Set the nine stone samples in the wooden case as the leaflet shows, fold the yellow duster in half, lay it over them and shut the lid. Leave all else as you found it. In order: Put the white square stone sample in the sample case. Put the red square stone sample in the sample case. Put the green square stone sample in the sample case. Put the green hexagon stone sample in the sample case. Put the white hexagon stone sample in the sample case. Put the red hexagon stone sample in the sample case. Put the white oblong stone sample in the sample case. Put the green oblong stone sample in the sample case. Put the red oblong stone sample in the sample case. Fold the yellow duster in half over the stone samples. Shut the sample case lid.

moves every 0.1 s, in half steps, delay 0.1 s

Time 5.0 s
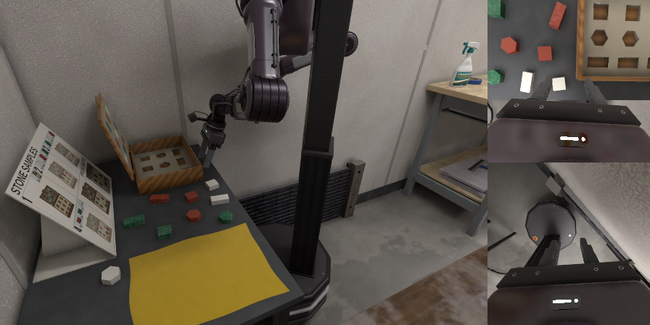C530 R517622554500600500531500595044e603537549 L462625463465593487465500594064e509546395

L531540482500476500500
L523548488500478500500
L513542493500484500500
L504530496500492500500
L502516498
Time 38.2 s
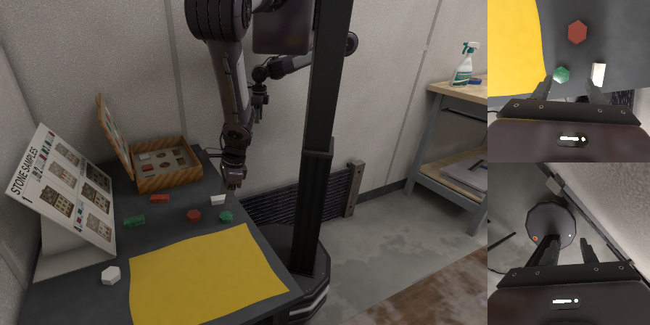C530 R517622554500600500531500595044e602537549 L483634417479598496481500598066e488502375

L504516494
L502504500
hold
hold
L498508502
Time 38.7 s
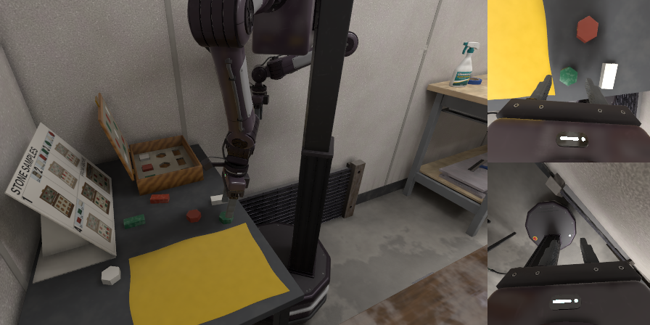C530 R517622554500600500531500595044e603537549 L483637414478598496481500598066e489505375

L498520502500498502500
L498528504
L500528502
L498522502
L500516502
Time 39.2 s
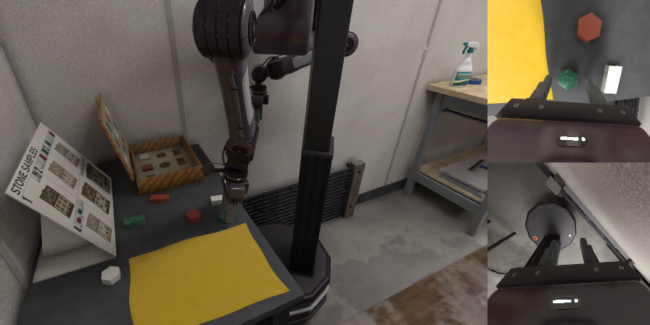C530 R517622554500600500531500595044e603537549 L483643414477597495480500598066e490510376

hold
hold
L502498500500500500468
hold
hold
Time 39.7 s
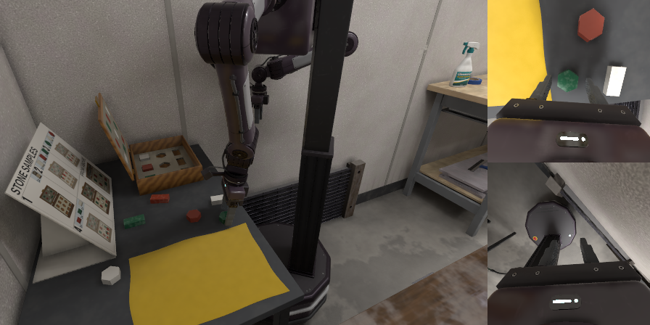C530 R517622554500600500531500595044e603537549 L483645414478597496480500598066e491512376

hold
hold
hold
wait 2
L500496502500500500494
L500484502
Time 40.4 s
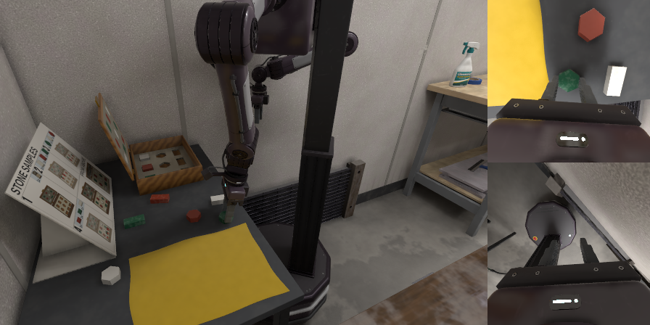C530 R517622554500600500531500595044e603537549 L483645414478597496480500598039e491512376

L498470504
L489454519
L475444538
L458452559500502500500
L447466574500506500500
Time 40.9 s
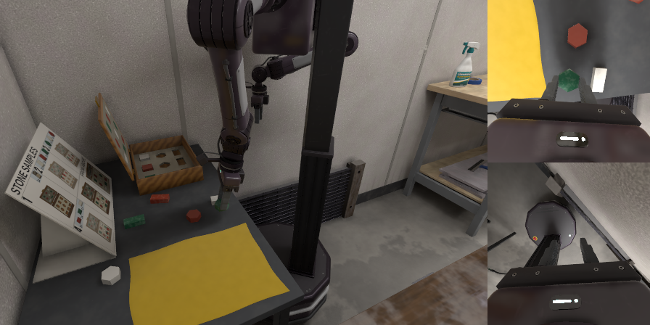C530 R517622554499600500531500595044e602537549 L479635420478597496481500598039e489505375

L440472584500508500500
L438474584500508500500
L438476584500508500500e483546519
L440476584500508500500e478554527
L440478584500510500500
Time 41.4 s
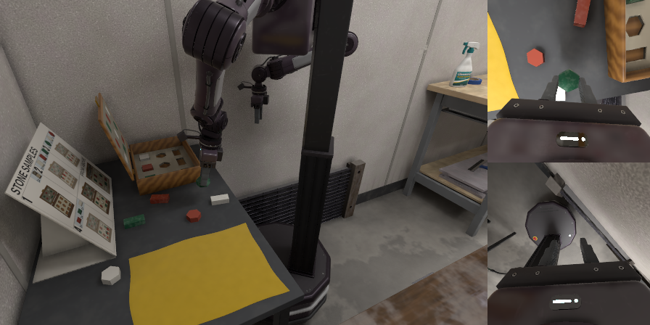C530 R517622554500600500531500595044e603537550 L462628442477597498488499599039e485512378

L440482584498510500500
L440484584498508500500
L440486584500508500500
L440490584500510500500
L440494584500510500500
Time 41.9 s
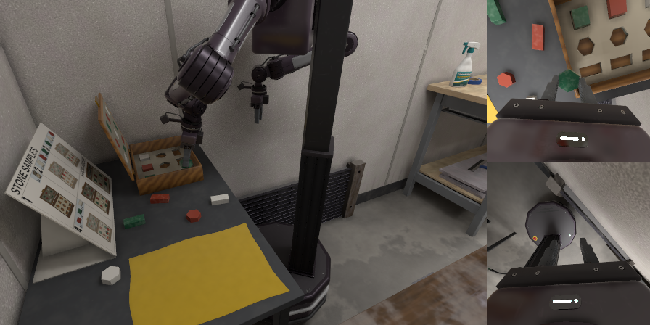C530 R517622554500600500531500595044e603537550 L444624465477597499496500600039e479531391

L440496584500510502500e458548579
L440496584500510502500e456538583
L440498584500508500500e458530585
L440498584500508500500e460520587
L440498584500508500500e462510588
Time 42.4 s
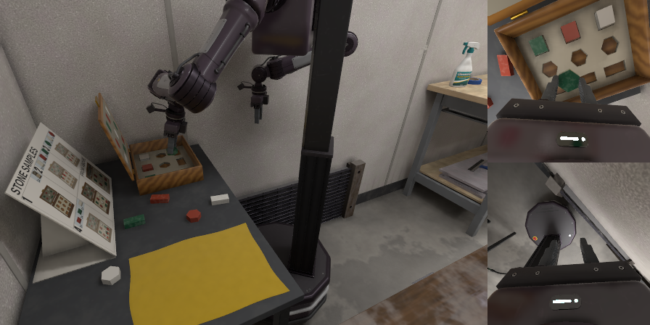C530 R517622554500600500531500595044e603537550 L427623488477597501505500600039e468544413

L440498584500508502500e462504588
L440508582500506502500e464498588
L444520576500504500500
L458540559
L473558540502502502500
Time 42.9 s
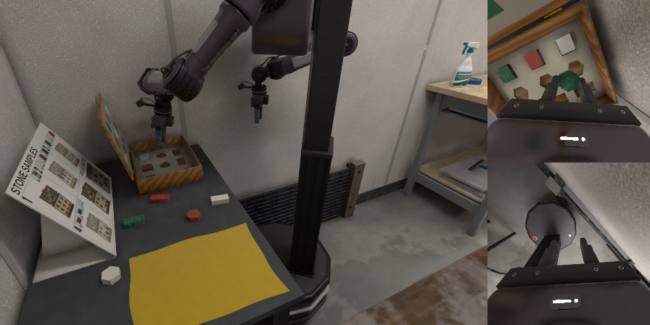C530 R517622554500600500531500595044e603537550 L410627511478598502510500599039e458545438

L487552517
L496536502
L500518496
hold
hold
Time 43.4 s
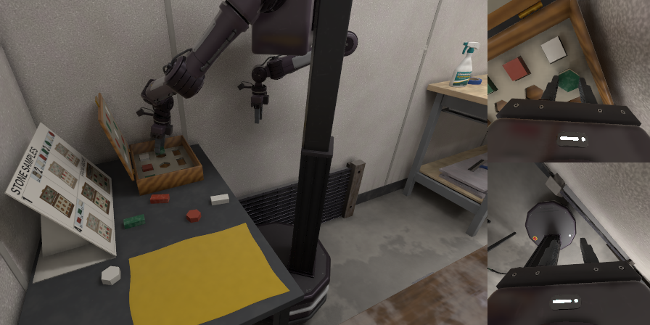C530 R517622554500600500531500595044e603537550 L408637514477597503511500599039e458545446

hold
hold
hold
L502498496
hold
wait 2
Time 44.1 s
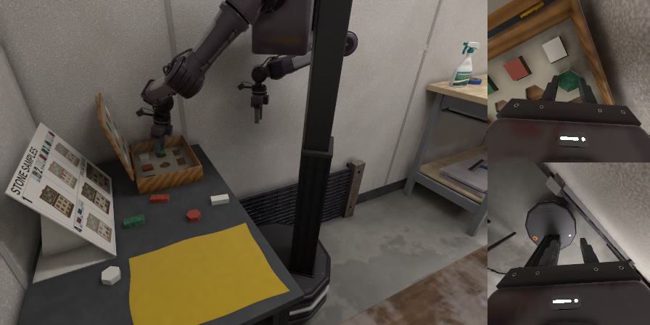C530 R517622554500600500531500595044e603537550 L408637514477597503511500599039e458545446

L504504498500502500500
L506512498
L504516498500502500500
L504516498500502500500
L502514498
L504510500
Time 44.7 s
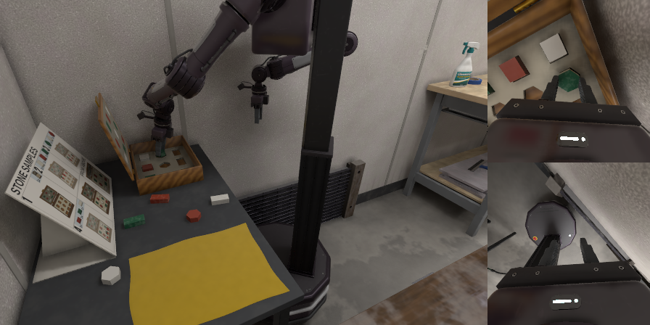C530 R517622554500600500531500595044e603537550 L408641514477597503513500599039e458546447

L502508498
L502504498
hold
hold
L502500498500500500510
hold
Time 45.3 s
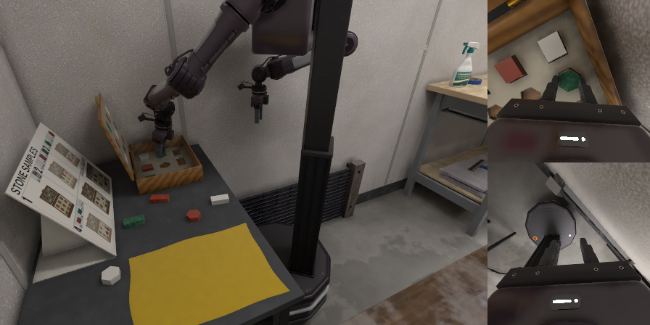C530 R517622554500600500531500595044e603537550 L408643514477597503513500599039e459546447

hold
hold
hold
L500498500
L500490500
L502476500
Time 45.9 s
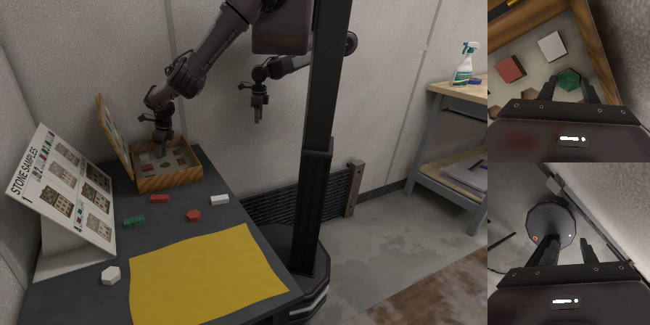C530 R517622554500600500531500595044e603537550 L408643514477597503513500599049e459546448

L505458492
L507438480e490490467
L511434457
L517446429
L523468405498502500517
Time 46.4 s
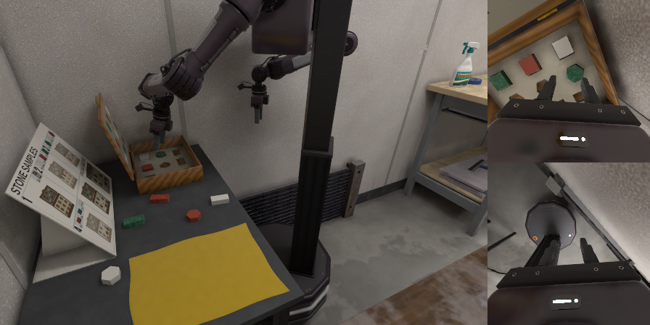C530 R517622554500600500531501595044e603537550 L410629508477597503513500599049e458544439

L521486395
L522496393
L521498395
L519500397500502498500
L517500397e524456417
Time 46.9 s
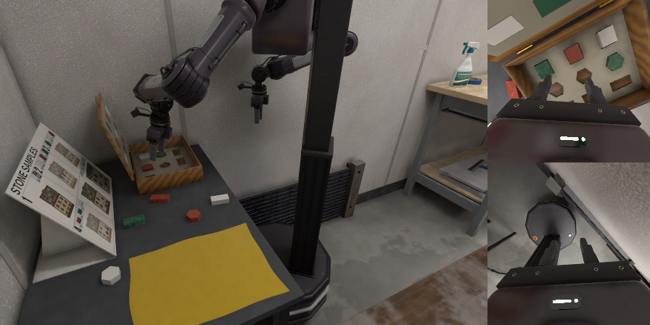C530 R517622554500600500531500595044e603537549 L416626479477597503514500599066e464541413

L516500395
L514500395500502500500
L512500395
L509500396
L507502396500502500500
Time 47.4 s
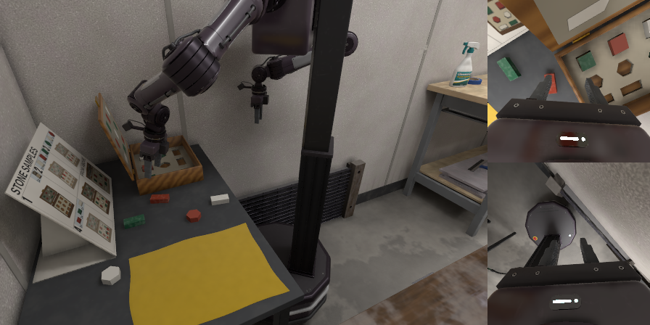C530 R517622554500600500531500595044e603537549 L419626450477597503516500599066e472528392

L505502396
L503504396
L501504396500502500500
L501504396
L499506396
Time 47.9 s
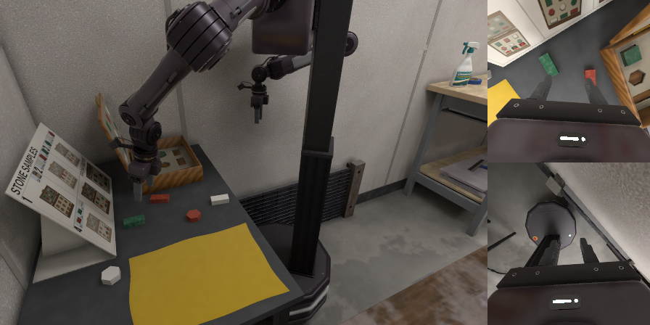C530 R517622554500600500531500595044e603537549 L419628421478597504518500598066e479513381

L497506396
L495506395500502500500
L493506395
L491506397
L489504397498502500500
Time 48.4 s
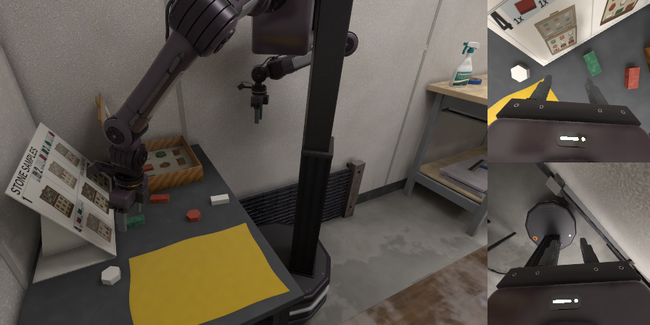C530 R517622554500600500531500595044e603537549 L417630392478597505519500598066e482506378

L487506399
L487510405
L488518415
L491524435
L495526464
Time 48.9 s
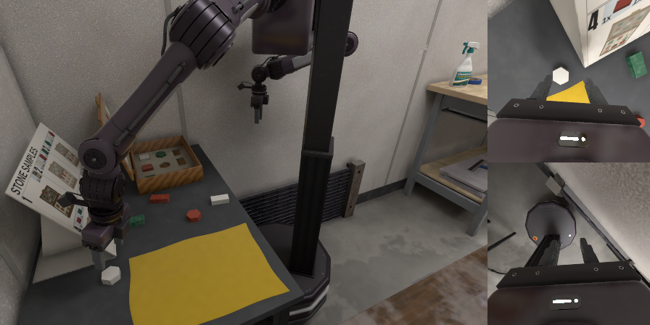C530 R517622554500600500531500595044e603537549 L413634366478598504520500598066e480512380

L499518486
L502506496
hold
hold
L502498502
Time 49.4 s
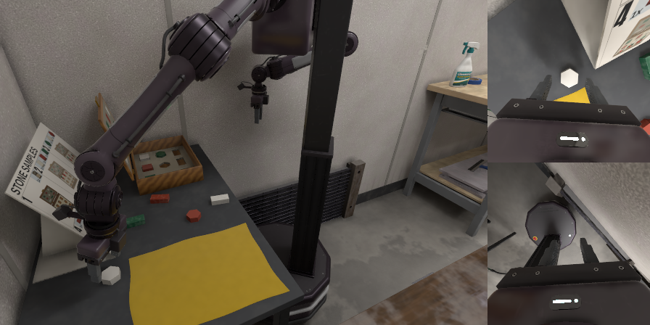C530 R517622554500600500531500595044e603537549 L413637362478598504520500598066e478518383

hold
hold
L502498504
hold
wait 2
L504508502502498502500
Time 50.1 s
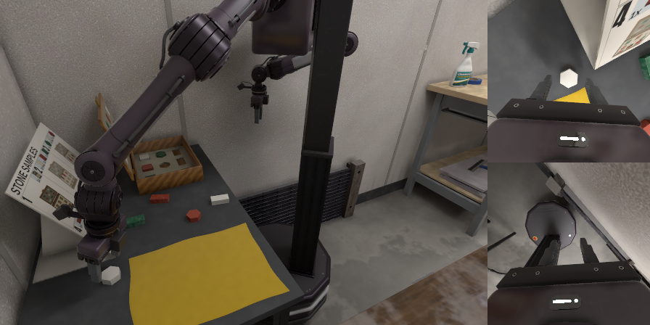C530 R517622554500600500531500595044e603537549 L413638363478598504520500598066e478518383

L506520504
L506526504500496500500
L504526500
L502522502
L502514502
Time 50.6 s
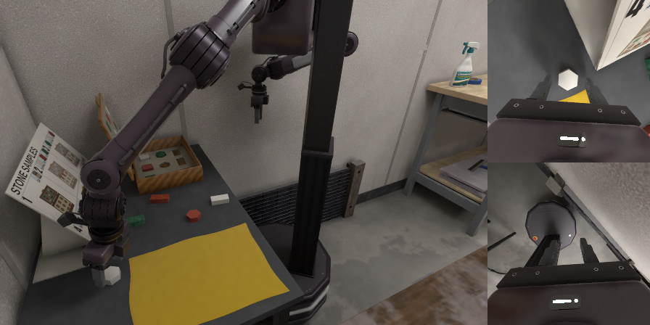C530 R517622554500600500531500595044e603537549 L413643363478597504517500598066e477523386

hold
L502500500
L502498500500500502468
hold
hold
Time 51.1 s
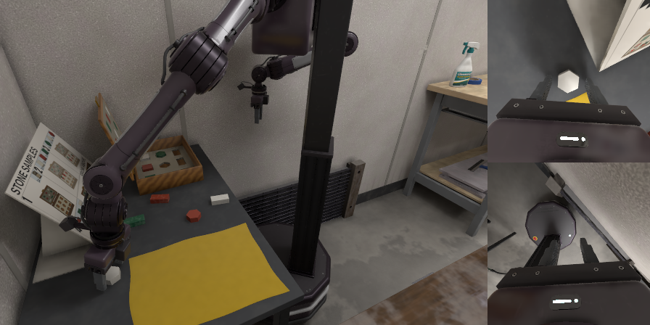C530 R517622554500600500531500595044e603537549 L413646363477597504517500598066e477525388

hold
hold
hold
L504494502
L504482502e499480488
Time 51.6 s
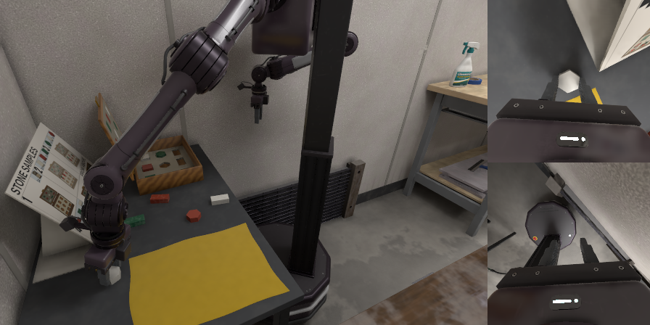C530 R517622554500600500531500595044e603537549 L413646363477597504517500598039e477525388

L504466504500500500494
L510452525
L518446551
L524456580500498500500
L527472600
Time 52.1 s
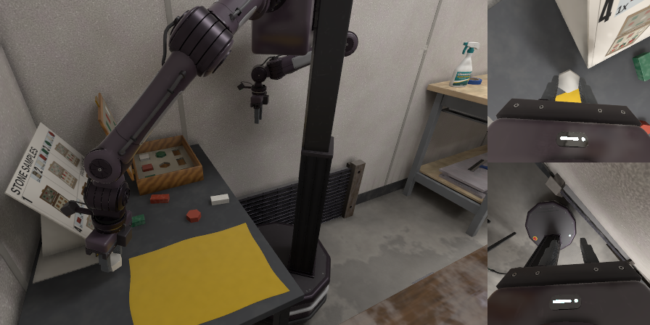C530 R517622554500600500531500595044e603537549 L415637369477597504517500599039e480513380

L524480610
L524482608
L520482608
L518482608500498500500
L516482609
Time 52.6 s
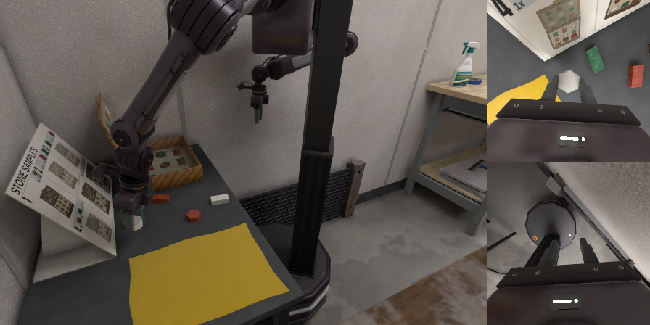C530 R517622554500600500531500595044e602537549 L421631397477597504516500599039e482505377

L514482609502498500500
L510482609
L508482609
L504484611500498500500
L502486610e476554532
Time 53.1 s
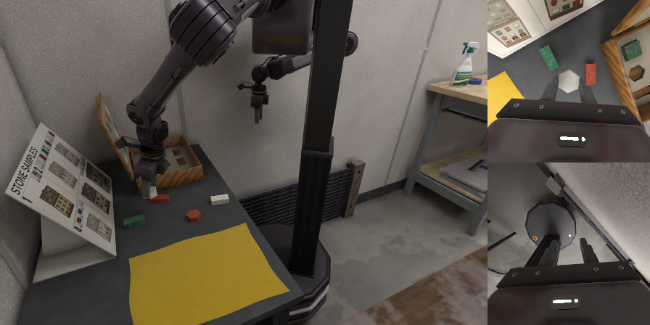C530 R517622554500600500531500595044e603537549 L424626427477597504514500599039e481512380

L500488610e471558540
L498490608500498500500e471562548
L496492610
L492494610
L488496609500498500500
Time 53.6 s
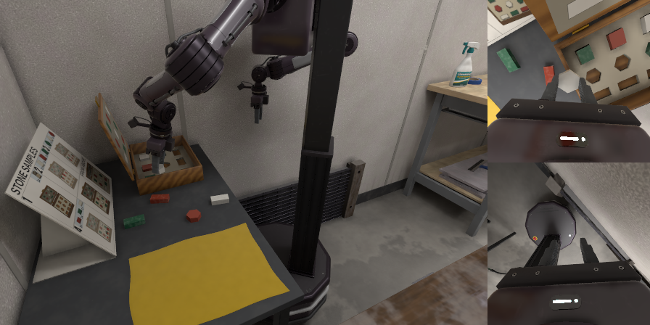C530 R517622554500600500531500595044e603537549 L423624457477597503513500599039e473528392

L486498609
L486506607
L485518601
L486540581e478526577
L490558555e486516559
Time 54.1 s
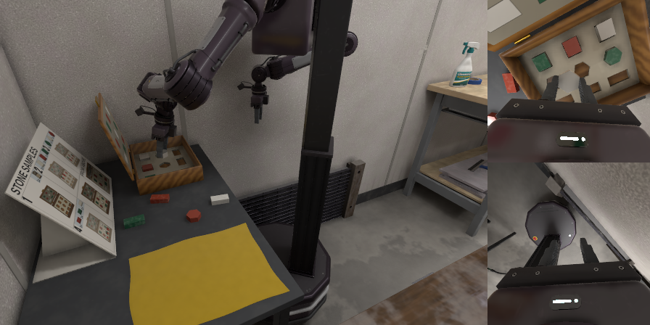C530 R517622554500600500531500595044e603537550 L419626486478597503512500599039e465543415

L496554526
L500538506
L502520498
L502506496
hold
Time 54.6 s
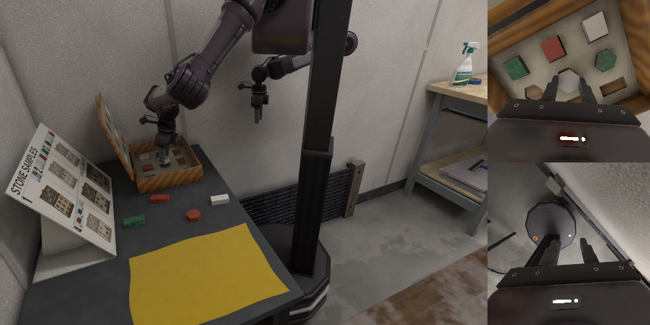C530 R517622554500600500531500595044e603537550 L417638494477597503512500599039e464546424

hold
L502498500
hold
hold
L504498498
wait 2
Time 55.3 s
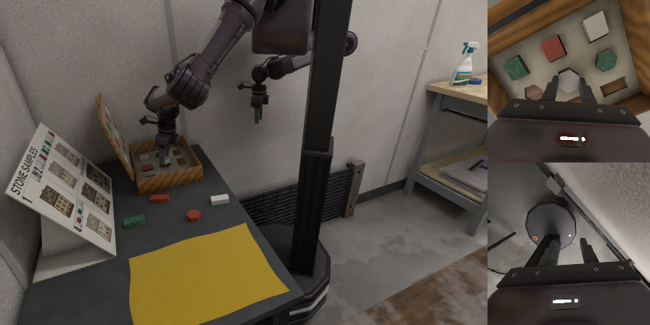C530 R517622554500600500531500595044e603537550 L417638493477597503512500599039e464546424

hold
L500504500
L498510498
L500512500
L500514500
L502514500
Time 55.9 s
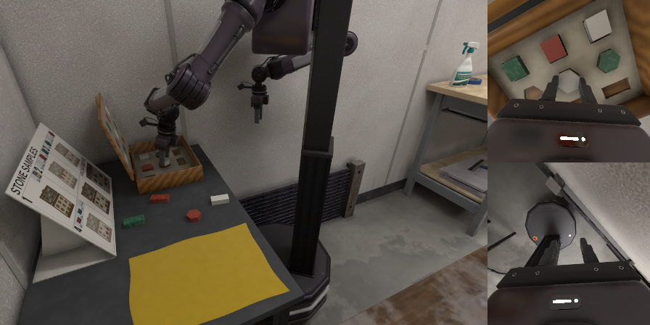C530 R517622554500600500531500595044e603537550 L417640493477597503512500599039e464546424

L502510500
L502506500
L502504500
hold
hold
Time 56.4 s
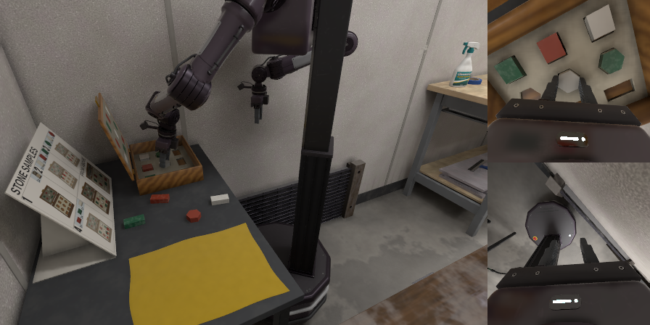C530 R517622554500600500531500595044e603537550 L417643493477597503512500599039e464547425

L502498498
hold
hold
hold
L502498500500500500510
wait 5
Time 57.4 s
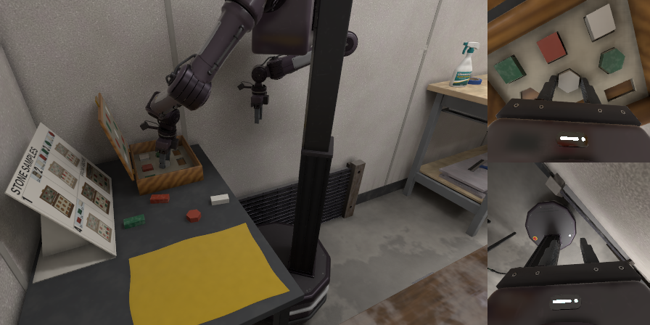C530 R517622554500600500531500595044e603537550 L417643493477597503512500599049e464547425

L500490500
L500476498498500500500
L505456492
L513434483
L523430462500492500517e507484454
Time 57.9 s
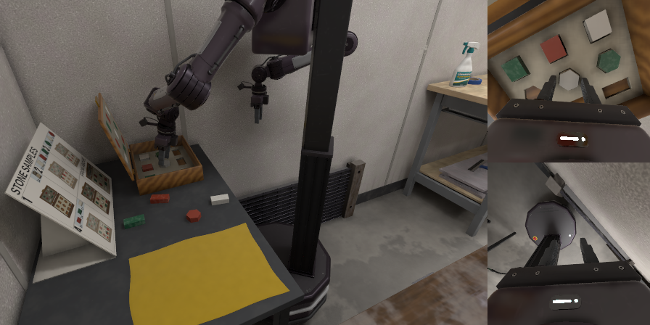C530 R517622554500600500531500595044e603537550 L417638493478597502512500599049e464546423

L535448434500478500500
L542470423500468500500
L541488429500464500500
L537496434500462500500
L534498438498462500500
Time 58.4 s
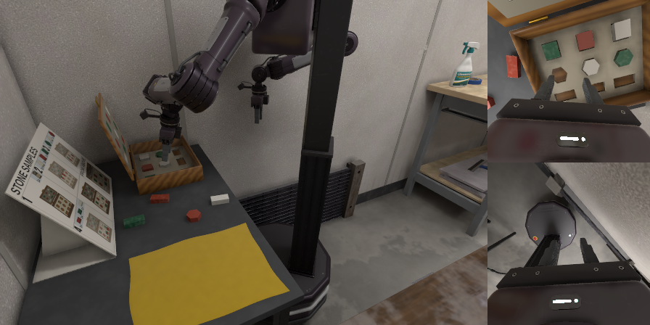C530 R517622554500600500531500595044e603537549 L425626477477597498491500600063e470543409

L532500440498464500500
L532500440500462500500
L535502436500462500500e523482464
L534502438500462500500
L534502440500462500500
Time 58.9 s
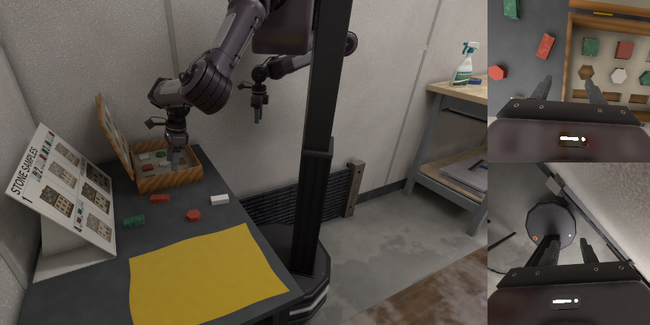C530 R517622554500600500531500595044e603537549 L434626460479597490456500590066e478540398

L534504440500464500500e544494471
L534504440500464500500e556500474
L534506438500462500500e558498476
L534506438500462500500e558496480
L534508440500462500500e557496482
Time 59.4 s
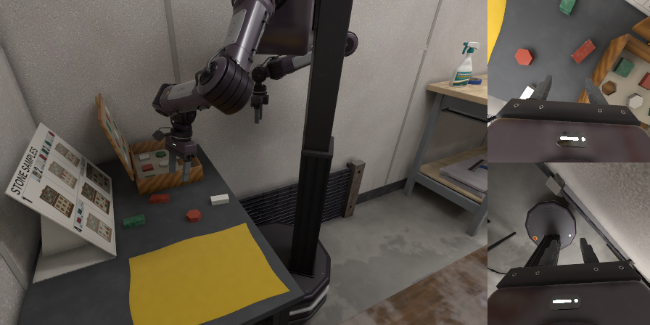C530 R517622554500600500531500595044e603537549 L443627443484597484427500568066e490537390

L534510440500462500500e563500486
L534510438498464500500e571502491
L537516434498468500500e575498493
L539524431500472502500e577490493
L534530442500480502500e566494499
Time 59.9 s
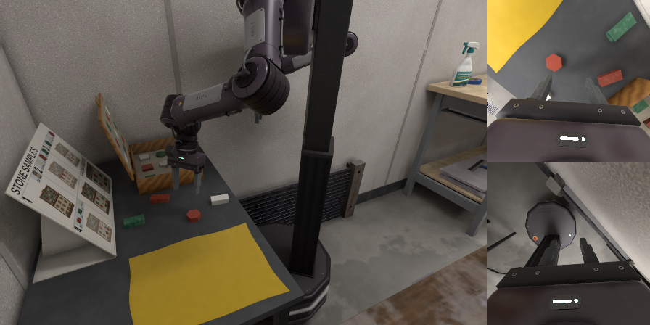C530 R517622554500600500531500595044e602537549 L452631425491597479408500540066e509536386

L521530465498490500500e542504507
L509522485e522506508
hold
hold
L500500504
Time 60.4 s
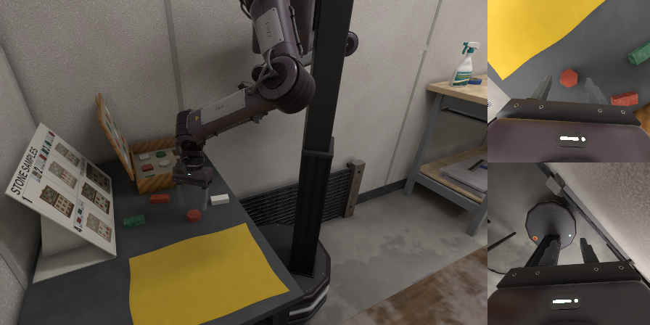C530 R517622554499600500531500595044e603537549 L457637416493597478405500530066e519536387

hold
hold
hold
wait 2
L500498504
hold
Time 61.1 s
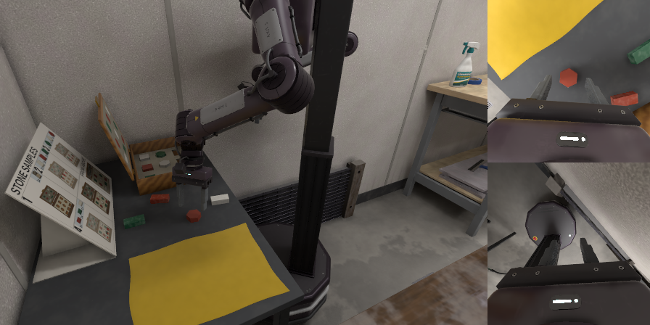C530 R517622554500600500531500595044e603537549 L457637416493597478405500531066e519537387

L502498502
hold
L502500500
L502510500502500502500
L502522500e508508507
L502528500e513518517
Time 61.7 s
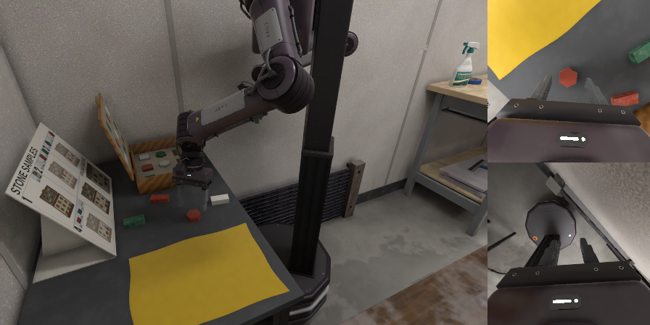C530 R517622554500600500531500595044e603537549 L457639417493597479405499531066e519536387

L502530502500498500500e513520519
L502524502e509514515
L500514502e507510511
L500506502e506506506
hold
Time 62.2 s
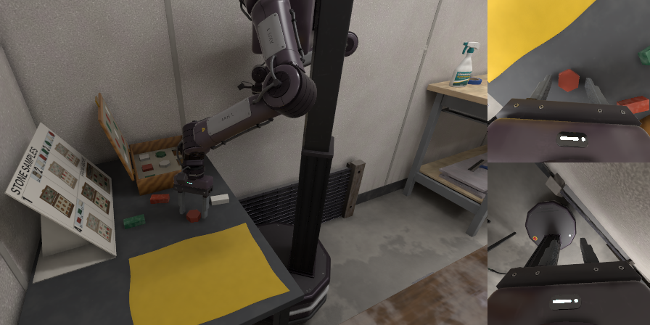C530 R517622554500600500531500595044e603537549 L457645417493597479405500530066e521541391

hold
L502498500500500500468
hold
hold
hold
hold
